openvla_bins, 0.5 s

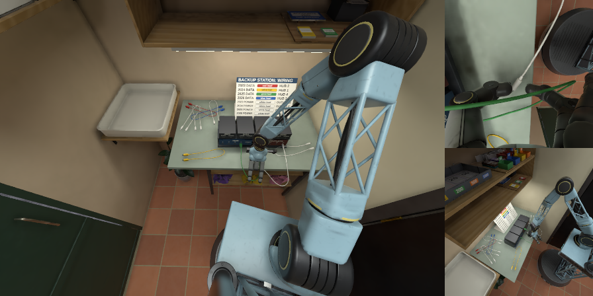R 200 92 987, 0 55 83, -10 83 -55, 23, tips 0 -24 158, 30 125 157, 0 22 160, -30 120 161. Base. Camera 896, 0 -55 -83

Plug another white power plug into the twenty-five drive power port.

128 133 135 128 128 128 38 128 128 128 128 128 128 128 128 128 128 128 128 128 128 128
